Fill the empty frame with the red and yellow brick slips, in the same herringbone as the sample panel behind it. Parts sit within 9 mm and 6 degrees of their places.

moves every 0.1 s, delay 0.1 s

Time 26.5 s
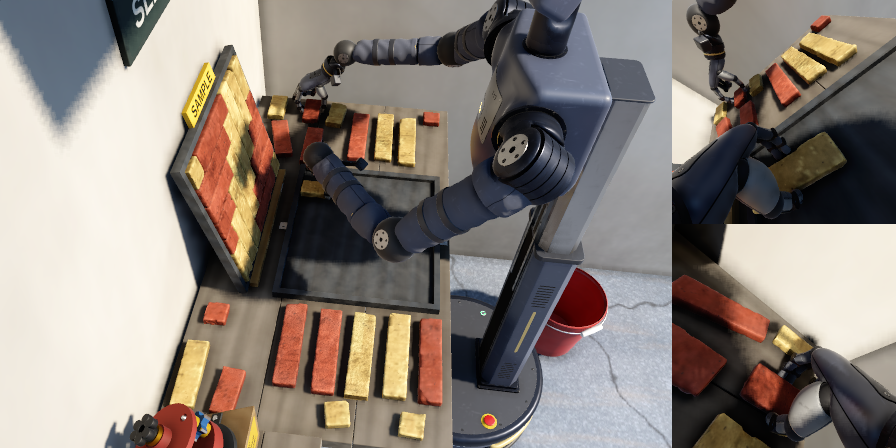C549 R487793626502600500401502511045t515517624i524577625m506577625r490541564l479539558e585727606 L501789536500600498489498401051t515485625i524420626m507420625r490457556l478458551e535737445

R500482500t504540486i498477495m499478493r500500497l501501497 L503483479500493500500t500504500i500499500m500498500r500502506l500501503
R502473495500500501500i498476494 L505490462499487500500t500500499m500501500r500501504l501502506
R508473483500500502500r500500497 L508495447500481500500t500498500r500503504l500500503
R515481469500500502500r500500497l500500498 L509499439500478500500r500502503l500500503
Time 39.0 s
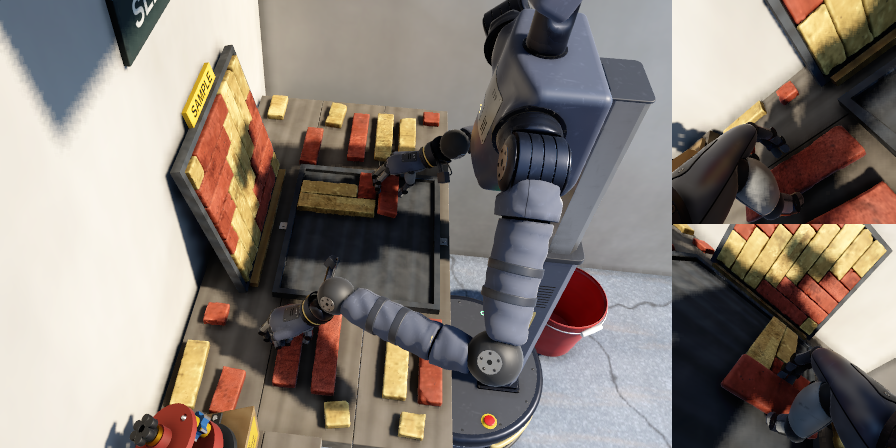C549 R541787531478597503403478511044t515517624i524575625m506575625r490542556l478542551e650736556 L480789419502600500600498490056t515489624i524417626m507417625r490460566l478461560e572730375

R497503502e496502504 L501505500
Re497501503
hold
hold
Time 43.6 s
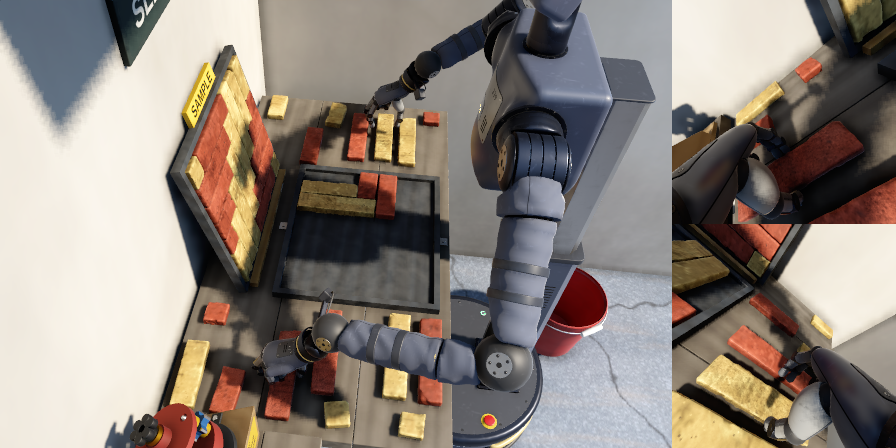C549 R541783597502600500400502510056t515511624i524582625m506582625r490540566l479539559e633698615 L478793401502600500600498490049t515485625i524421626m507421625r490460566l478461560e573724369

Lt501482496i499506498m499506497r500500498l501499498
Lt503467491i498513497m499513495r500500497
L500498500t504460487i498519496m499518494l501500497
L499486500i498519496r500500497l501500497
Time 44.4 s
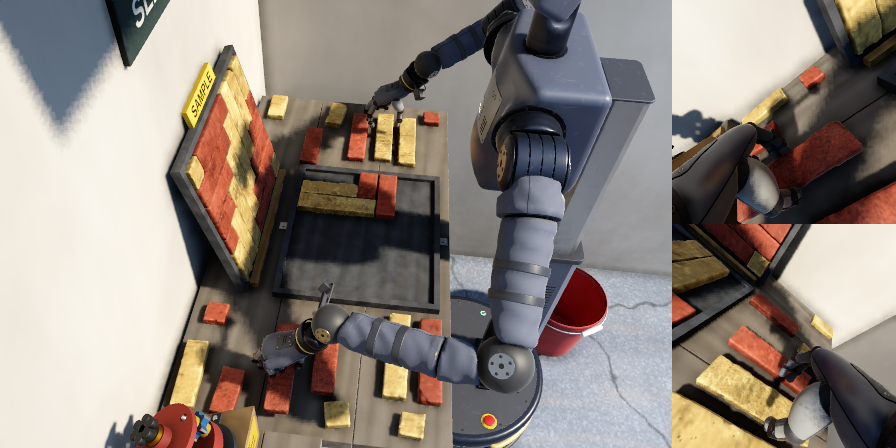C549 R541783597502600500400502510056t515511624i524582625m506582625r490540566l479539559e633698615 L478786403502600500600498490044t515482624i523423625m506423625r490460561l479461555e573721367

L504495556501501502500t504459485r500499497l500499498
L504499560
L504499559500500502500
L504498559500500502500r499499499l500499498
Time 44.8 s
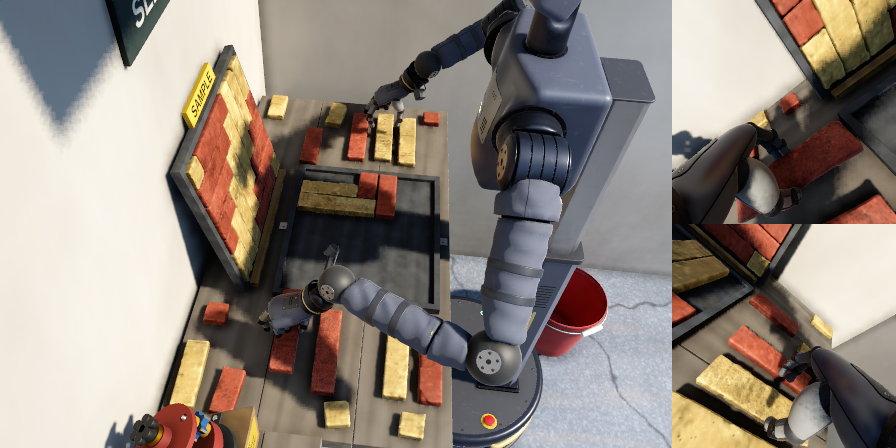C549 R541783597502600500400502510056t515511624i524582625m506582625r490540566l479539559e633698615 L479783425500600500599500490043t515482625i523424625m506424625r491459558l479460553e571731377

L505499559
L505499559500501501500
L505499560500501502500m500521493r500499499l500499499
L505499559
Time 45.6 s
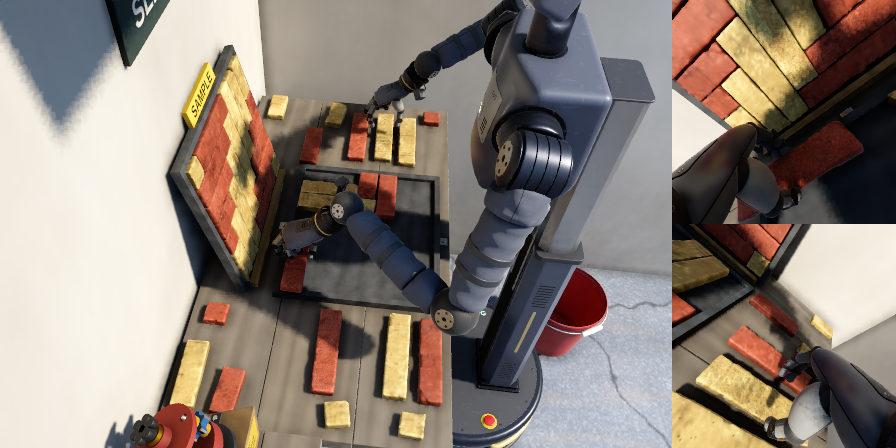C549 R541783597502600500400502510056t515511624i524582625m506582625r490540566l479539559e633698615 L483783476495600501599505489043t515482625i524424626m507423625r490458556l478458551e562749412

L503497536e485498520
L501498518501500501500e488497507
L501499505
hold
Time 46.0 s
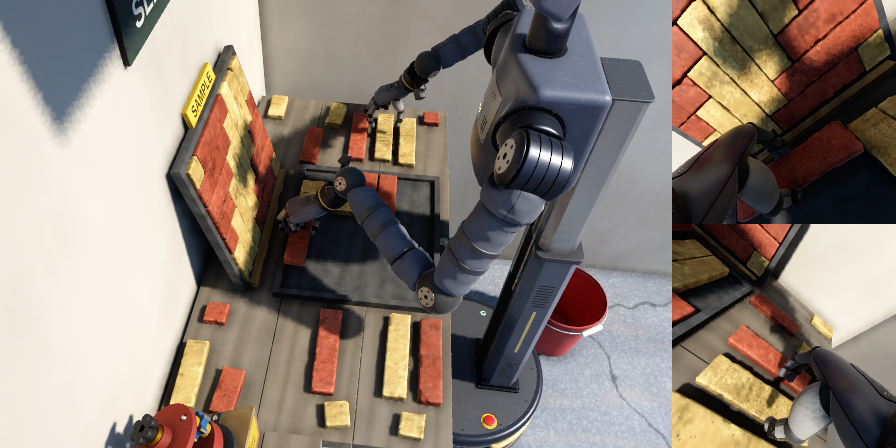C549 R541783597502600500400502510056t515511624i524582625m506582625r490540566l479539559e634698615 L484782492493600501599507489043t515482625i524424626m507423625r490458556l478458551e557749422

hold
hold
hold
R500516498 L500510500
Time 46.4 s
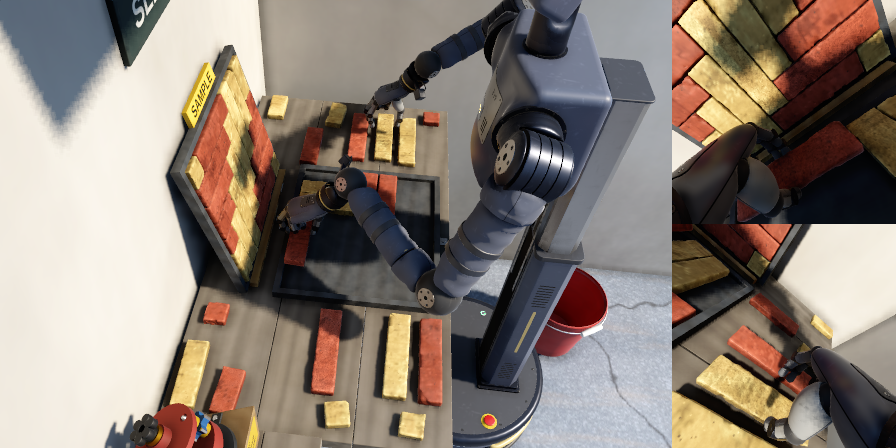C549 R541783597502600500400502510056t515511624i524582625m506582625r490540566l479539559e633698615 L484782492493600501599507489043t515482625i524424626m507423625r490458556l478458551e557749422

R500529496500500499500 L500520499
R500525497 L501518500
R500513499 L500510502500500500500
R500506500 L500504503
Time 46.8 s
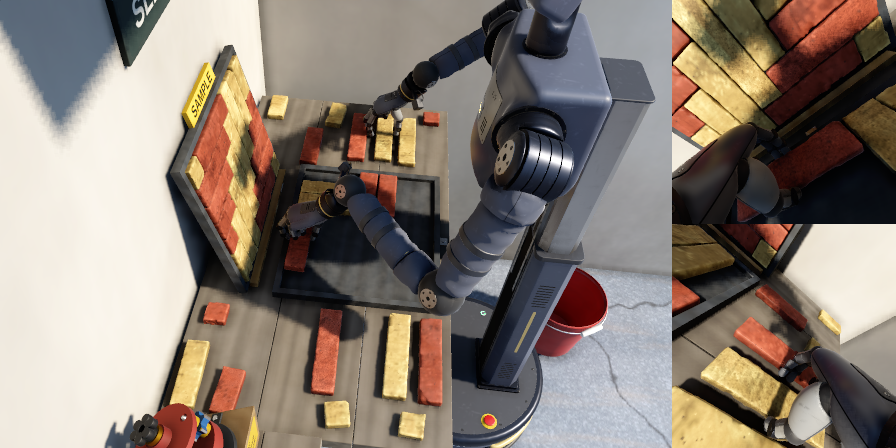C549 R541791596503600500401503510056t515511624i524582625m506582625r490540566l479539559e632704613 L484789492493600501599507489043t515482625i524424626m507423625r490458556l478458551e558750422

R500503500 L499502502
Rm500501500 L499500502
R500502500
hold
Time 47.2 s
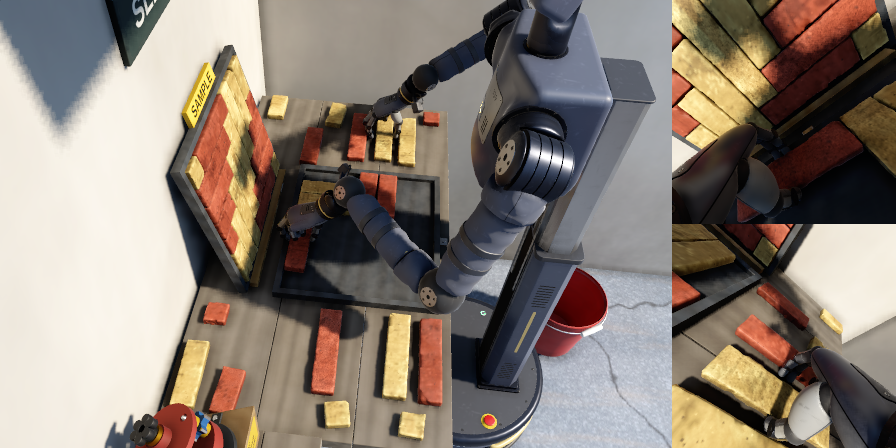C549 R541793596502600500400502510056t515511624i524582625m506582625r490540566l479539559e632706613 L483790493493600501599507489043t515482625i524424626m507423625r490458556l478458551e558750423

hold
Rt500505500i500496500m500497500 L500500500t502468491i498517497m499516496r500499500
Rt500512500i500488500m500489500 Lt500489498i500506499m500506499
Rt500503500i500488500m500489500 L500498500t500501500i500499500m500499500r500501500
Rt500505500i499500500m500499500 L499496500t500502500i500498500m500498500r500501500
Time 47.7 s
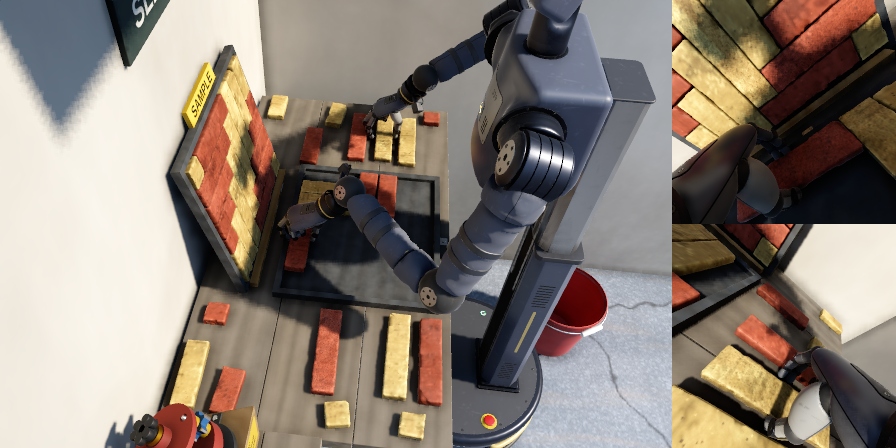C549 R541793596502600500400502510051t515513624i524578625m506580625r490540566l479539559e632706612 L483790493493600501599507489044t515483625i523423626m506423625r490457556l478458551e558750423

Rt501518497i499497499m500498498r500500498l500500498 L499488500t500502500i500496500m500496500
R501498500t503535491i499490497m500492496r500500497 L501480498t500503500i500495500m500496500
R500487500t504540488i499483496m499485495l501500497 L503483489499500499500t500507500i500495500m500495500r500500503l500502504
R498475498500499500500t503536489i498481496m499483495r500500497 L504490478t500505500i500498500m500498500r500501504l500501503
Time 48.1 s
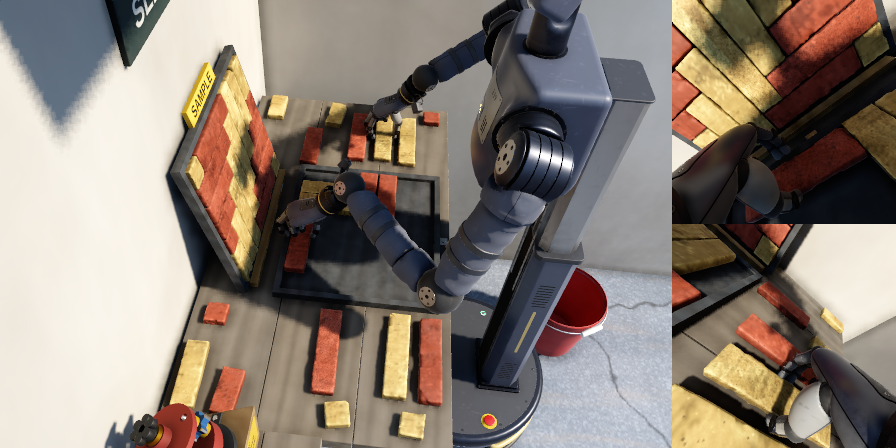C549 R541793596503600500401503510045t515517624i524577625m506577625r490540564l478539558e632706613 L483785493493600501599507489051t515486625i524420626m506420625r490458556l478458551e557750423

R495473484501493499500t503538487i498476494m499478493r500500497l501501498 L507496465500500499500t500502500r500501507l501502506e507496469
R492478468502485498500l501501498 L509499457500500498500l500501502
R488487455502479497500r500500497l500500498 L509500455t500499500r500501504l501502503
R486495449503475496500t504540487l500500498e469514506 L509501457500499498500r500500502l501501503
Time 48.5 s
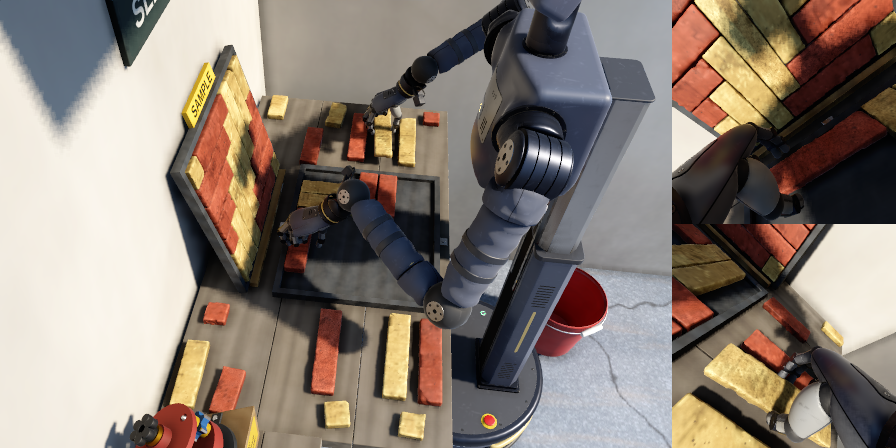C549 R540785592504600501400504503044t515518624i524577625m506577625r490540561l479540556e628699617 L486783482494600500599506489058t515490625i524417626m506418625r490459562l478460555e560748411

R485498446503472496500i498478495m499480494r500501497l500500498e473534494 L509501457t500499500r500500502
R485499442502471496500 L509500456500500499500r500500502
R485498440502471497500t504541486l500501498 L510499455500500499500l500500501
R484498439503471497500r499501498 L510500455500500498500
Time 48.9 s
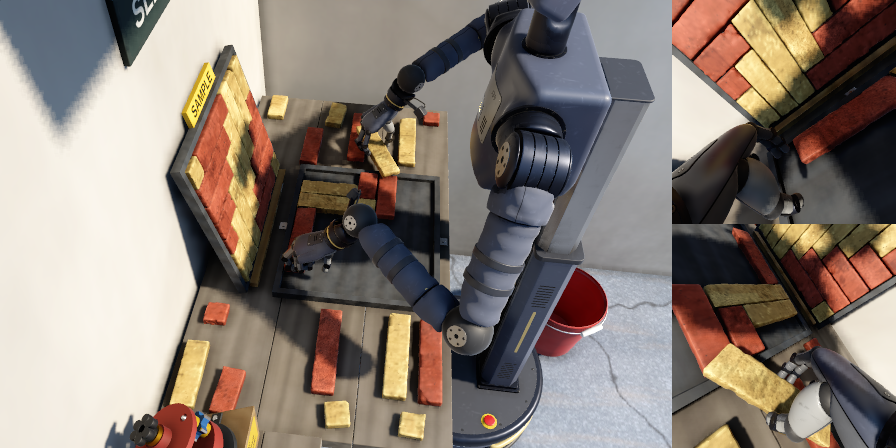C549 R534783567508599509409511461044t515517624i524576625m506576625r491541558l479540553e615711616 L490783461497600500599503489057t515489625i524418626m506418625r490460565l479461559e568744395

R483498440503471496500 L509500455500500498500e514476462
R483498441503471496500 L509500456e513473463
R484498442502472496500r500502499l500501499 L509500456500499498500
R485498441502472496500 L510500456
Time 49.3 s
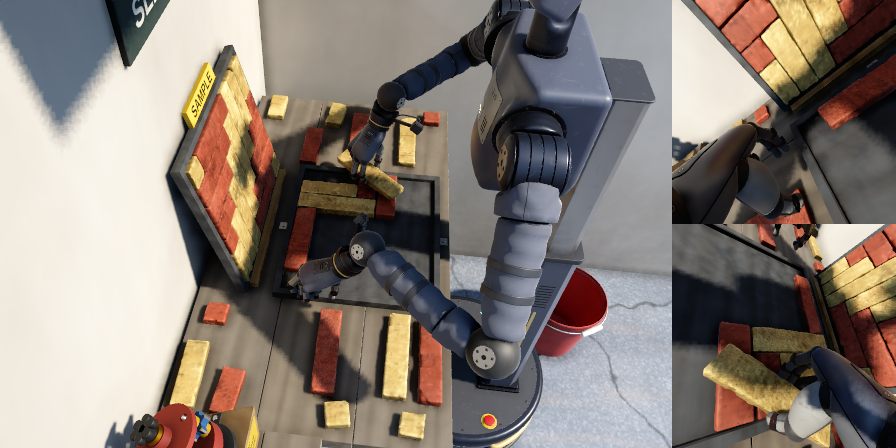C549 R527783541508598518435519427044t515517624i524576625m506576625r490541556l478541551e596729605 L494783441499600500599501489057t515489625i524418626m506418625r490460566l479462559e574734379

R485497441503471496500 L509500455499500499500
R485496442503472497500 L509500456499500499500
R488495451502477497500 L507500463
R491496463501482497500 L506500472500500499500
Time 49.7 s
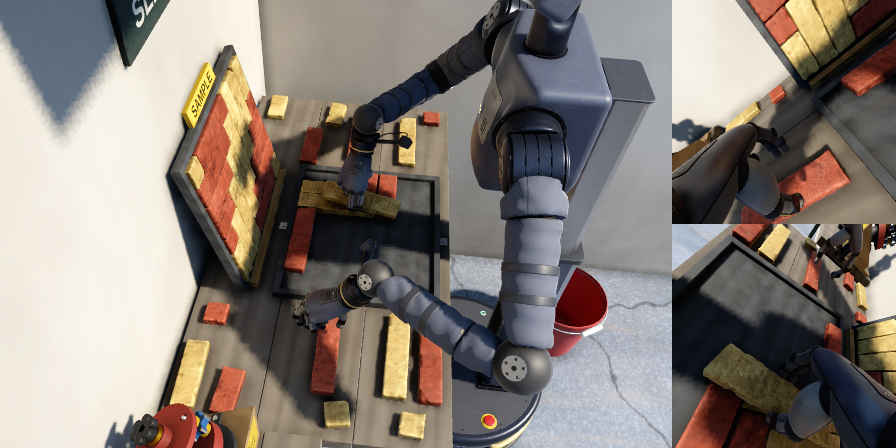C549 R520782516505597525472526407044t515517624i524576625m506576625r490543556l478542551e572738588 L499783422501600500599499490057t515489625i524418626m506418625r490460566l479462559e581720365

R495497481501490499500 L504500485
R499498494500497500500
L501499501
hold
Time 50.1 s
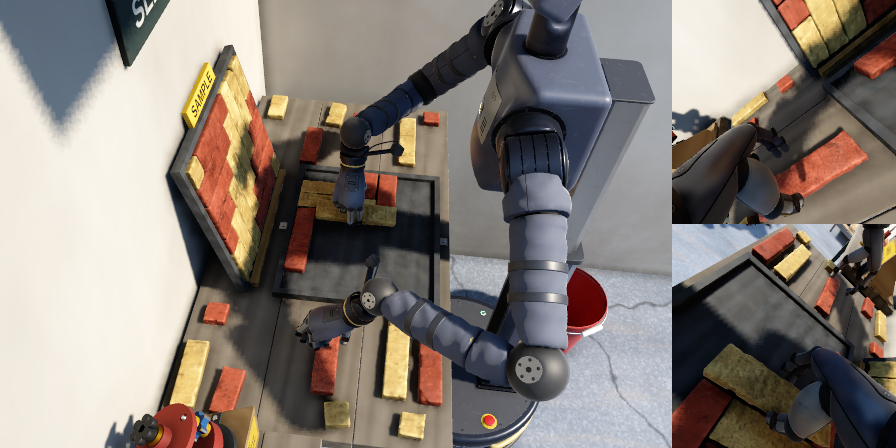C549 R518782506503596528489528405044t515517624i524576625m506576625r490543556l478542551e562739579 L500783415502600500599498490057t515489625i524418626m506418625r490460566l479462559e582713360

hold
R500499500
L501501499
L501501499
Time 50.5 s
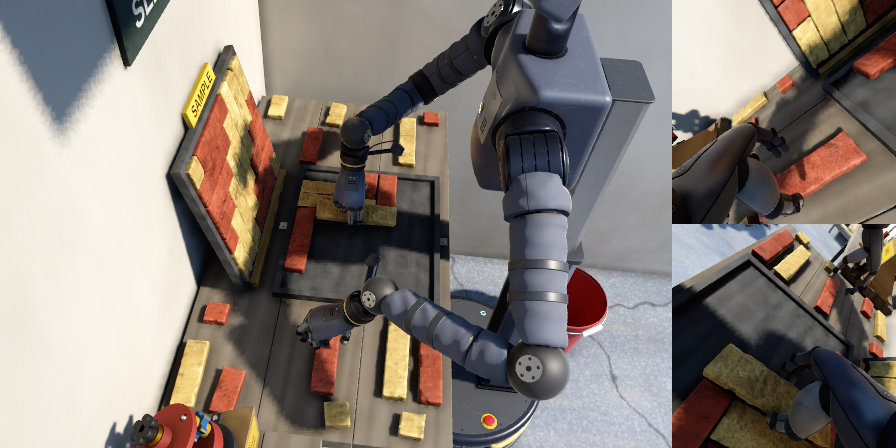C549 R518782506503596527489527404044t515517624i524576625m506576625r490543556l478542551e563739579 L500783415502600500599498490057t515489625i524418626m506418625r490460566l479462559e582713360

hold
hold
hold
R500510500 L501512500500499499500
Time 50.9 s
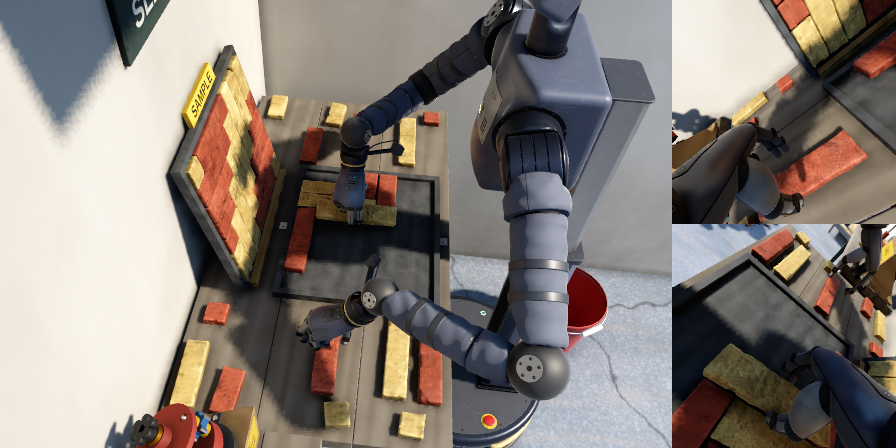C549 R518782506503596527489527404044t515517624i524576625m506576625r490543556l478542551e563739579 L500783414502600500599498490057t515489625i524418626m506418625r490460566l479462559e583713360

R500520500 L501524500
R500518500 L500524501500500500500
R499510500 L500516500
R498504501 L501510500
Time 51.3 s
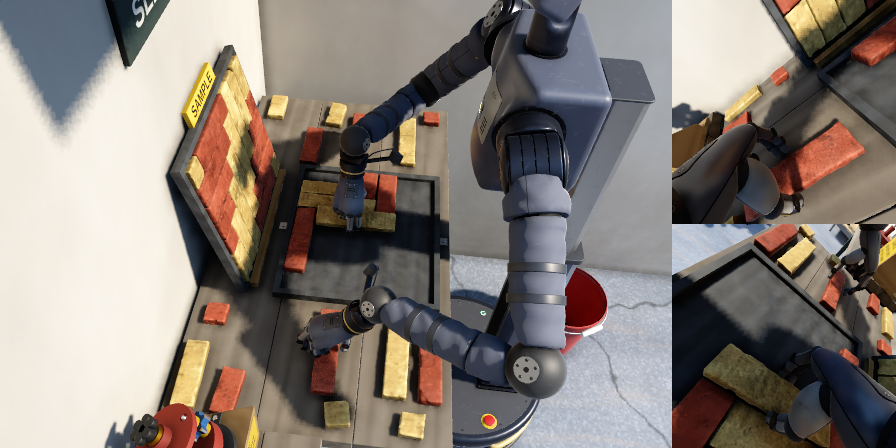C549 R518788506503596527489527404044t515517624i524576625m506576625r490543556l478542551e564740579 L500791415503600500600497490056t515489625i524418626m506418625r490460566l479461559e584717363

R498502503 L501505500
R498500503 L500501500
hold
R500499501
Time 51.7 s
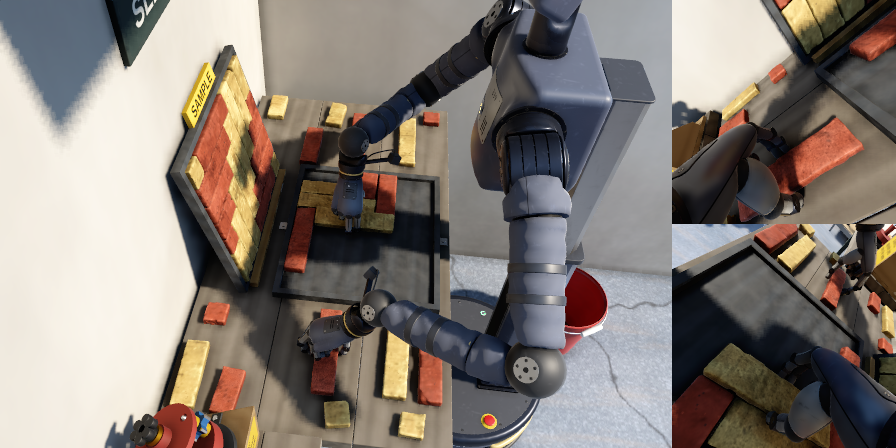C549 R517790507503596527489527404044t515517624i524576625m506576625r490543556l478542551e565740579 L501793414502600500600498490056t515489625i524418626m506418625r490460566l479462559e584719364

hold
L500500500
hold
L500500501
L500499501
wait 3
Rt501521495i499488498m500490497 Lt500492500i500508500m500508500
Rt500501500i500499500m500499500 Lt500489500i500512500m500512500
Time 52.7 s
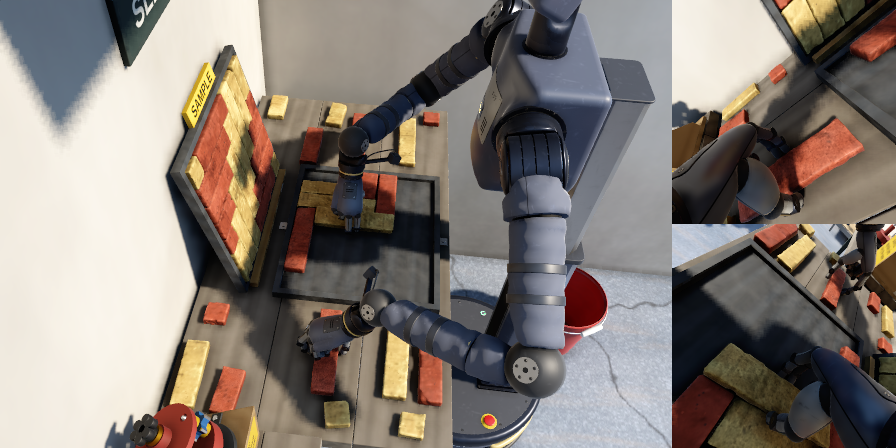C549 R517790507503596527489527404044t515517624i524576625m506576625r490543556l478542551e565740579 L501793415502600500600498491056t515489625i524418626m506418625r490460566l479462559e584719364

R500498501t500499500i500502500m500501500 Lt500489500i500512500m500512500
R500495501t500497500i500503500m500502500 Lt501495499i499503499m500502499
R500487500t500497500i500503500m500503500 Lt502477495i499508498m499508497r500500498l500499498
R501481502500501500500t500492500i500506500m500507500r500499502l500499501 L501498500t504462488i498515496m499514494r500500497l501500497
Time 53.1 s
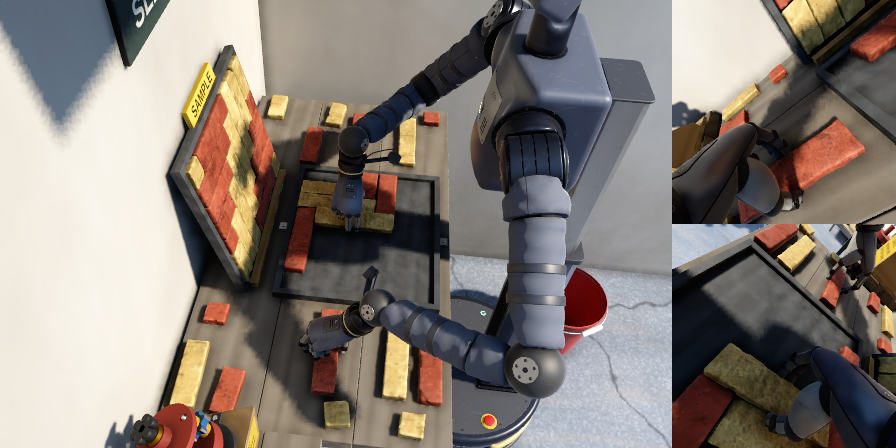C549 R517789507503596527489527404048t515516624i524579626m506578625r490543556l478542551e564740579 L500793415502600500600498491046t515486625i524425626m507425626r490460566l479462559e584719364

R501485515499507501500t500495500i500504500m500505500r500496503l501498505 L500487500t504459486i498519495m499518493
R502493530498514502500t500498500i500501500m500502500r500498506l500499504 L499475503t504459486i498523495m500522493r500500497l501499497
R504498545498522503500m500499500r500499504l501498504 L499472514500500502500i498523494r500500497l500500498
R505500554497527504500r500500503l500499504 L500477526500500503500l500500498e496507505
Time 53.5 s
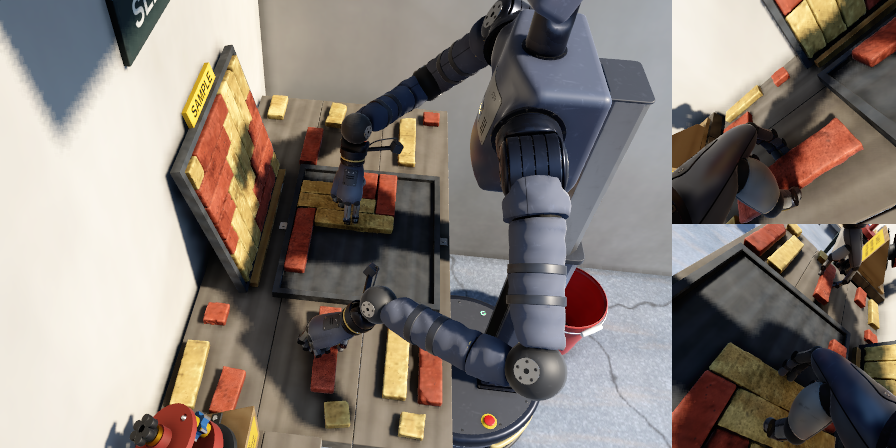C549 R517783513504597525478526406059t515510624i524583626m506584625r490540559l478540554e568738585 L500788415502600500600498491044t515482624i523423625m506423625r490460563l479461556e583717363

R504500558497529504500t500501500r500501504l501499504e548487536 L499486537501500504500r500500497l500500498e496522516
R504500558497529504500e547484532 L498495544501500505500e497534526
R504500557497529504500r500500503 L497499547500501505500e497538532
R504500558497529504500l500500501 L497499547500501506500t504459485r500499498l500499498e496535534
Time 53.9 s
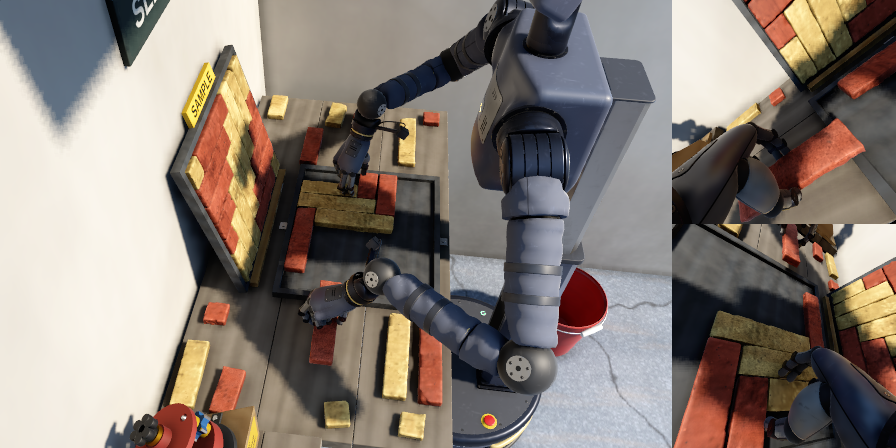C549 R519783537508598518440519422057t515511624i524582626m506583625r490541564l479539558e587732601 L500783429497600501600503491043t515483625i524424625m507424625r491460559l479461553e582725369

R504500558497529504500r500499501 L498499548501500506500
R504500558497529504500r500500501 L499499548501500505500
R504500558497529504500 L498499547501501505500r499499498l500499499
R504501558498529504500 L498499547501501506500
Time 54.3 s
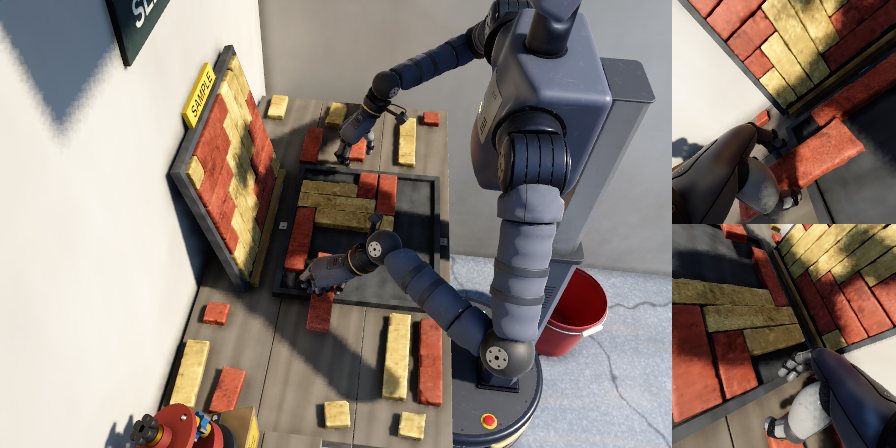C549 R520783562508599509412512454057t515511624i524582626m506583625r490540565l479539559e604721611 L498783450489599501599511490043t515483624i524424625m507424625r491459558l479460552e581740385

R505501557498529504500 L498498547501500506500
R505500555497528504500e528490500 L498496546501500506500e494517537
R504500547498524504500e522497496 L499495538501501505500r500498499l500499500
R503500535499518503500e515501495 L499496528500501503500
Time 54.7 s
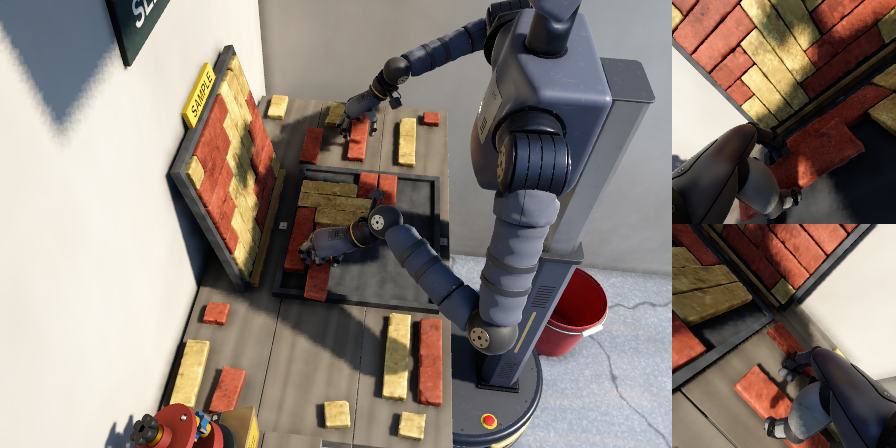C549 R522783586505600502400505495057t515511624i524582626m506583625r490540566l479539559e617713614 L497782470480598502597520490043t515483624i524424625m507424625r490458556l478459551e579749402

R502500518500510501500 L499498515
hold
R500500499
hold
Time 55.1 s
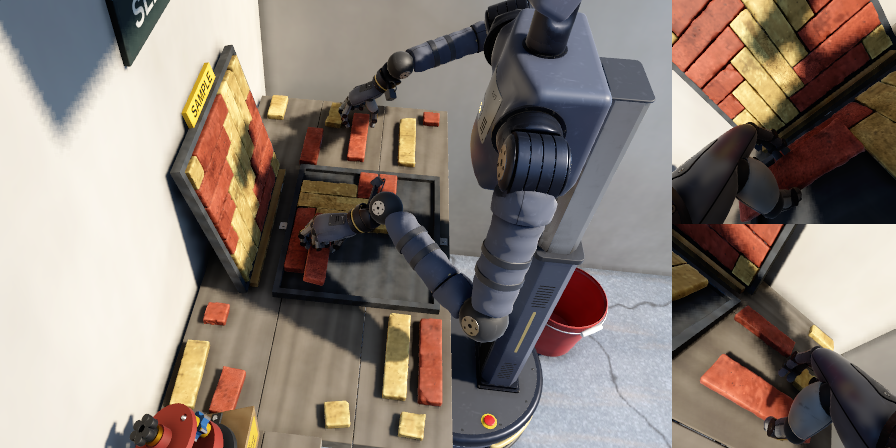C549 R523783596502600500401502512057t515511624i524582626m506583625r490540566l479539559e621713613 L496781478478597502597522489043t515483624i524424625m507424625r490457556l478458551e577751408

hold
hold
R500508500 L501504500
R500516500 L501510500500500501500
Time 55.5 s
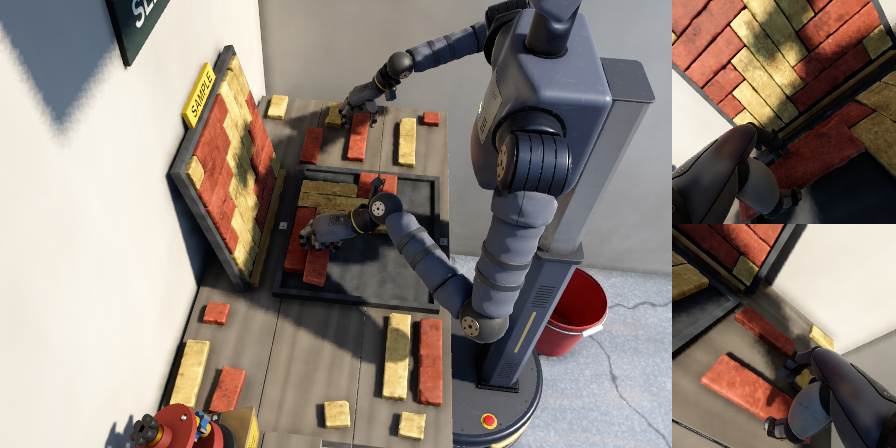C549 R523783596502600500401502512057t515511624i524582626m506583625r490540566l479539559e621713613 L496781478478597502597522489043t515483624i524424625m507424625r490457556l478458551e577751408

R500518500 L501510500
R500515500 L501506500
R500512499 L501502502
R501510500 L501501503
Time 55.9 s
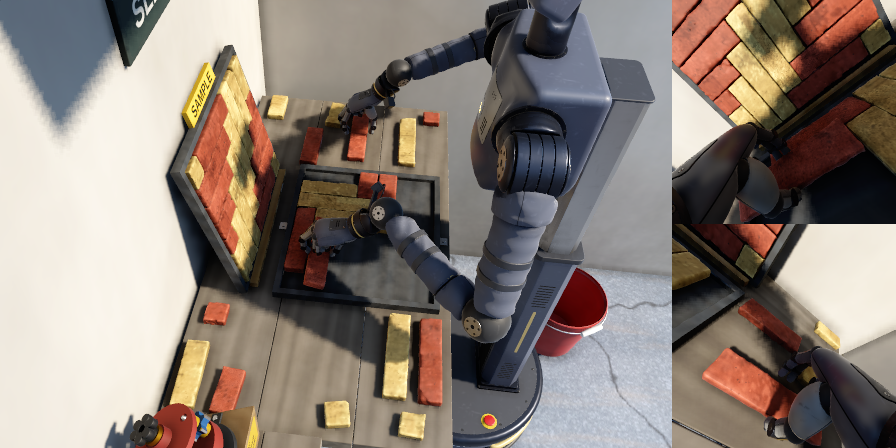C549 R522789596503600500401503512057t515511624i524582626m506583625r490540566l479539559e620717611 L496785478477597502597523489043t515483624i524424625m507424625r490457556l478458551e579751408

R501507500 L500505502
R500504500 L500510500
R500502500 L499509500
L497504500
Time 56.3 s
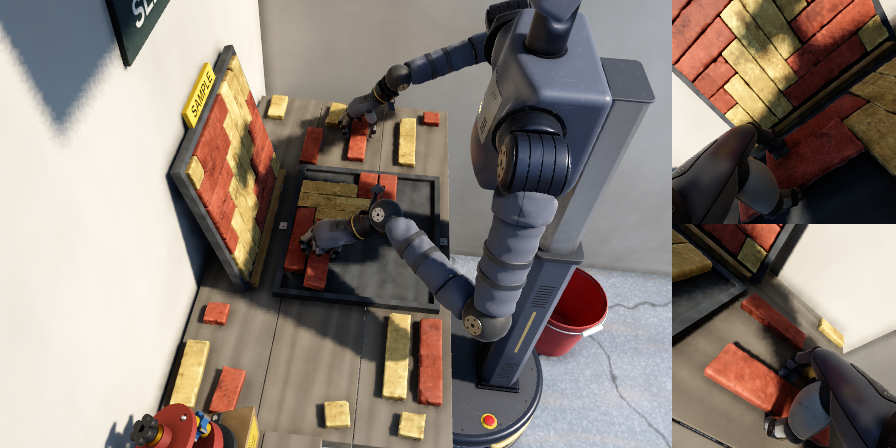C549 R522793596503600500401503512057t515511624i524582626m506583625r490541566l479539559e620719609 L496788478477597502597523489043t515483624i524424625m507424625r490457556l478458551e579752409

hold
R500500500
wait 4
Rt500508500i500492500m500492500 Lt502478495i499511498m499511497
Rt500512500i500488500m500488500 Lt500501500i500501500m500501500
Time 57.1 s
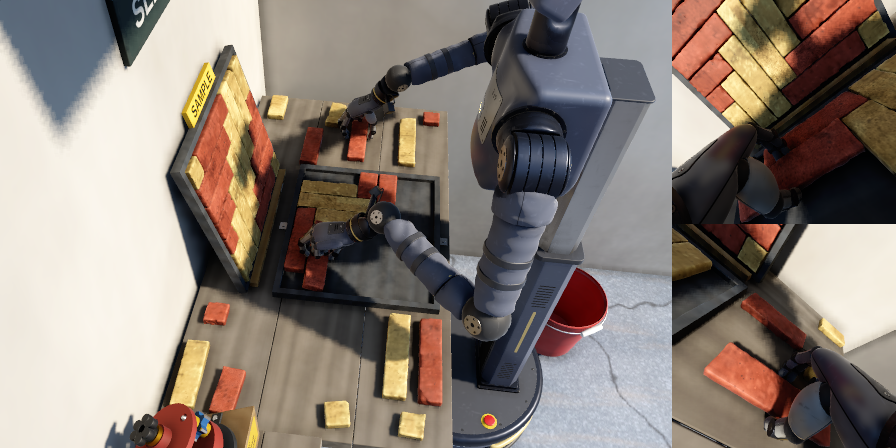C549 R522793596502600500401502512057t515511624i524582626m506583625r490540566l479539559e620719609 L495789478477597502597523489043t515483624i524425625m507424625r490457556l478458551e579752409

Rt500512500i500488500m500488500 L500498500t500501500i500498500m500499500
Rt500506499i499498499m500498499 L500495500t500502500i500497500m500497500
Rt501522495i498491497m500492496r500500498l500500498 L501487500t500502500i500496500m500496500
R501498500t503537489i498484496m500485494r500500497l501500497 L502482498t500506500i500494500m500494500r500502502l500501502
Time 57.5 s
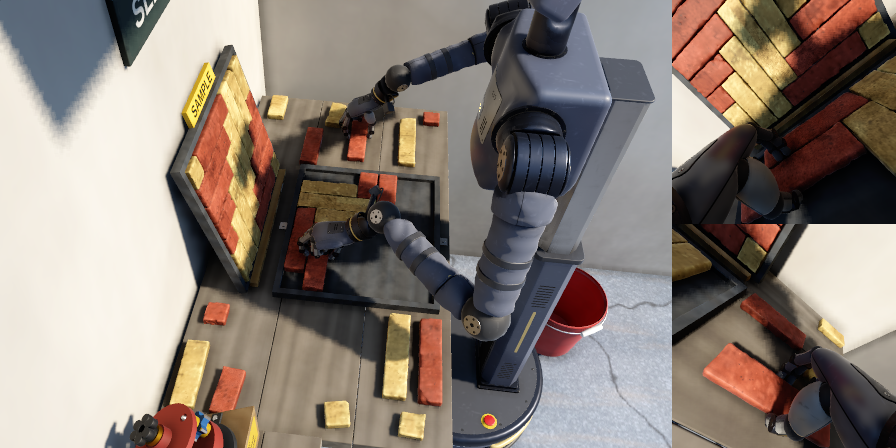C549 R522793596502600500401502512046t515515625i524576626m506576626r490540566l479539559e620719609 L495788478477597502597523489047t515486624i524423625m507423626r490457556l478458551e578752409

R500487500t504540487i498480496m499482494 L507486489500500498500t500504500i500497500m500497500r500501504l500501503
R500475497t504540486i498477495m499479493r500500497l501501497 L514493478500500497500t500501500r500502507l501502506
R506472486500500502500r500500497 L521497467500500497500m499500500l501501503e515488466
R513477471500499503500l500500498 L526499459499500496500t500498500r500501503e518482459
